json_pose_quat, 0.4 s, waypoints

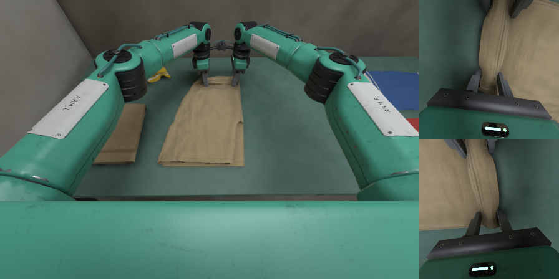R 781 -114 816, -7 12 -99, 100 2 -7, 38. L 780 15 816, -6 -12 -99, -100 1 6, 38. Base. Head 0 58. Camera 121 -1 1346, 53 0 -85, 0 -100 0
{"right": {"position": [0.781, -0.114, 0.816], "rotation": [0.068, -0.700, -0.711, -0.021], "gripper": 0.038}, "left": {"position": [0.780, 0.015, 0.816], "rotation": [0.062, 0.704, -0.708, 0.021], "gripper": 0.038}, "base": [0.000, 0.000, 0.000], "head": [-0.001, 1.012]}

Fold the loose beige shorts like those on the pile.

{"right": {"position": [0.774, -0.115, 0.812], "rotation": [0.063, -0.701, -0.710, -0.021], "gripper": 0.023}, "left": {"position": [0.773, 0.015, 0.812], "rotation": [0.058, 0.703, -0.708, 0.025], "gripper": 0.022}}
